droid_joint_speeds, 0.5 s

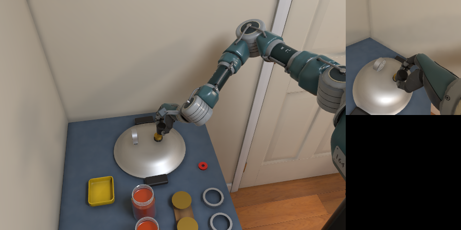R joints 75 75 -99 117 31 -88 140, 488 -405 144, 33 -5 -94, 15 -98 10, 31, tips 15 22 124, 23 68 125, 6 68 125, -9 40 58, -21 40 53. Torso joints 771. Base. Camera 584 342 944, -13 -70 -70, -98 18 0

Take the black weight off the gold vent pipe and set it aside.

[-0.22, -0.29, -0.18, 0.28, -0.26, -0.26, 0.42, 0.83, 0.000, 0.000, 0.000, 0.001, -0.003, -0.001, 0.000, 0.000, 0.000, -0.001, 0.003, -0.004, -0.001, 0.002, -0.004, -0.001, 0.000, 0.000, 0.000]
